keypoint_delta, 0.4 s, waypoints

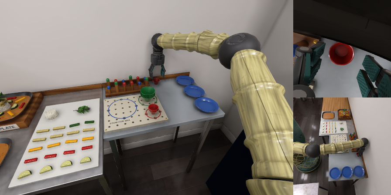R 72 487 856, 0 100 -1, 97 0 24, 71. Base. Head -4 39. Camera 546, 0 63 78, 100 0 0

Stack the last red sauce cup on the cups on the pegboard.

R497538501501500503501499503 B500500500
